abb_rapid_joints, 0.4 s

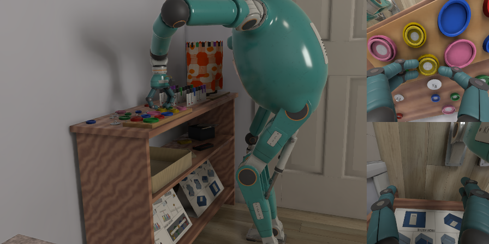R joints 12 6 -17 35 4 -24 -74, 107 -233 265, 0 1 -100, -3 100 1, 126, tips 0 -75 146, 12 74 147, -12 74 147. L joints 81 82 -81 120 -103 66 121, 406 291 748, 0 0 -100, 49 87 0, 35, tips 0 27 130, 12 -24 131, -12 -25 131. Torso joints 417. Base. Camera -175 1651 995, 33 -92 -20, -94 -33 -3
T_ROB_R: MoveAbsJ [11.8,5.7,-17.4,35.5,4.0,-23.8,-73.9], vmax, fine, tool0;
T_ROB_R: g_MoveTo 126.1;
T_ROB_R: Set_thumb [0.0,-74.9,145.6];
T_ROB_R: Set_index [11.5,73.7,146.7];
T_ROB_R: Set_middle [-11.5,73.7,146.7];
T_ROB_L: MoveAbsJ [80.6,81.7,-81.2,119.9,-103.2,66.1,121.1], vmax, fine, tool0;
T_ROB_L: g_MoveTo 34.8;
T_ROB_L: Set_thumb [0.0,27.5,129.7];
T_ROB_L: Set_index [11.5,-24.0,130.8];
T_ROB_L: Set_middle [-11.5,-24.9,130.8];
Set_torso [417.0];
Set_base [0.0,0.0,0.0];

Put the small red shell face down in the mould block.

T_ROB_R: Set_index [11.5,73.6,146.8];
T_ROB_R: Set_middle [-11.5,73.6,146.8];
T_ROB_L: MoveAbsJ [85.7,77.1,-78.2,114.0,-97.6,71.9,119.0], vmax, fine, tool0;
T_ROB_L: g_MoveTo 40.6;
T_ROB_L: Set_thumb [0.0,30.2,129.8];
T_ROB_L: Set_index [11.5,-28.7,130.8];
T_ROB_L: Set_middle [-11.5,-27.5,130.8];
Set_base [-0.1,0.2,0.0];
